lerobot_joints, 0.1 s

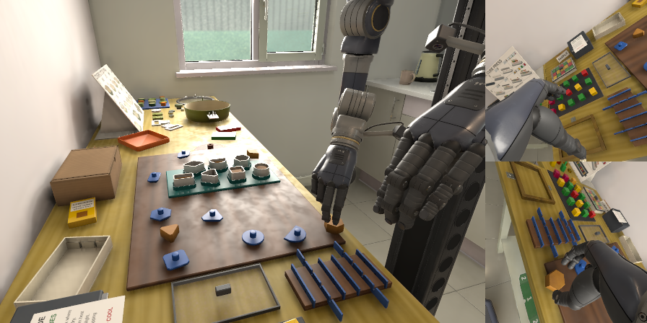R joints -4 2 -45 108 -8 -74 15, 345 63 919, 0 0 -100, 83 56 0, 49, tips 15 15 124, 24 78 126, 6 79 126, -10 40 66, -22 39 59. L joints 71 48 -61 123 43 -98 21, 432 287 1098, 0 0 -100, -100 0 0, 96, tips 15 12 123, 21 -106 124, 4 -106 125, -13 -107 122, -28 -104 102. Torso joints 687. Base. Camera 745 477 1278, -36 -84 -41, -92 40 -1
{"right_j1.pos": -4.1, "right_j2.pos": 2.1, "right_j3.pos": -44.8, "right_j4.pos": 108.0, "right_j5.pos": -8.0, "right_j6.pos": -73.5, "right_j7.pos": 14.7, "right_grip.pos": 51, "right_thumb_x.pos": 15.2, "right_thumb_y.pos": 14.9, "right_thumb_z.pos": 124.5, "right_index_x.pos": 23.7, "right_index_y.pos": 78.4, "right_index_z.pos": 125.6, "right_middle_x.pos": 6.2, "right_middle_y.pos": 79.1, "right_middle_z.pos": 125.5, "right_ring_x.pos": -10.1, "right_ring_y.pos": 39.9, "right_ring_z.pos": 65.9, "right_little_x.pos": -21.6, "right_little_y.pos": 38.7, "right_little_z.pos": 59.3, "left_j1.pos": 70.9, "left_j2.pos": 47.9, "left_j3.pos": -60.8, "left_j4.pos": 122.5, "left_j5.pos": 43.4, "left_j6.pos": -97.9, "left_j7.pos": 21.2, "left_grip.pos": 100, "left_thumb_x.pos": 15.0, "left_thumb_y.pos": 12.0, "left_thumb_z.pos": 123.1, "left_index_x.pos": 21.1, "left_index_y.pos": -105.7, "left_index_z.pos": 124.2, "left_middle_x.pos": 4.0, "left_middle_y.pos": -106.2, "left_middle_z.pos": 125.3, "left_ring_x.pos": -12.6, "left_ring_y.pos": -106.9, "left_ring_z.pos": 121.5, "left_little_x.pos": -28.2, "left_little_y.pos": -104.4, "left_little_z.pos": 102.2, "t1.pos": 687.3, "forward.pos": 0.0, "left.pos": 0.0, "turn_left.pos": 0.0}

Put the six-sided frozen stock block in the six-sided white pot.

{"right_j1.pos": -4.0, "right_j2.pos": 1.4, "right_j3.pos": -44.7, "right_j4.pos": 107.1, "right_j5.pos": -8.4, "right_j6.pos": -72.2, "right_j7.pos": 14.6, "right_grip.pos": 51, "right_thumb_x.pos": 15.5, "right_thumb_y.pos": 14.6, "right_thumb_z.pos": 124.4, "right_index_x.pos": 23.6, "right_index_y.pos": 77.9, "right_index_z.pos": 125.6, "right_middle_x.pos": 6.2, "right_middle_y.pos": 79.4, "right_middle_z.pos": 125.5, "right_ring_x.pos": -10.3, "right_ring_y.pos": 40.2, "right_ring_z.pos": 65.3, "right_little_x.pos": -21.3, "right_little_y.pos": 38.6, "right_little_z.pos": 59.2, "left_j1.pos": 70.9, "left_j2.pos": 47.9, "left_j3.pos": -60.8, "left_j4.pos": 122.6, "left_j5.pos": 43.4, "left_j6.pos": -97.9, "left_j7.pos": 21.2, "left_grip.pos": 100, "left_thumb_x.pos": 15.0, "left_thumb_y.pos": 12.0, "left_thumb_z.pos": 123.1, "left_index_x.pos": 21.1, "left_index_y.pos": -105.7, "left_index_z.pos": 124.2, "left_middle_x.pos": 4.0, "left_middle_y.pos": -106.2, "left_middle_z.pos": 125.3, "left_ring_x.pos": -12.6, "left_ring_y.pos": -106.9, "left_ring_z.pos": 121.5, "left_little_x.pos": -28.2, "left_little_y.pos": -104.4, "left_little_z.pos": 102.2, "t1.pos": 687.2, "forward.pos": 0.0, "left.pos": 0.0, "turn_left.pos": 0.0}
